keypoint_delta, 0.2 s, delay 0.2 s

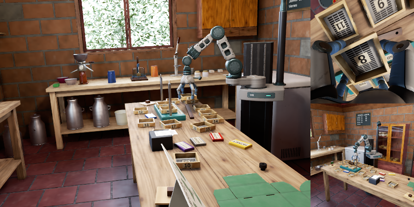R 224 432 2087, 0 100 0, -91 0 -42, 115, tips 0 -67 157, 68 0 158, 0 67 158, -66 0 158. Base. Camera 567, -1 22 97, 100 5 0

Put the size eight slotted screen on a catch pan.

R448499518487500494514500504t500515500i475500499m502476498r524500499 B500500500
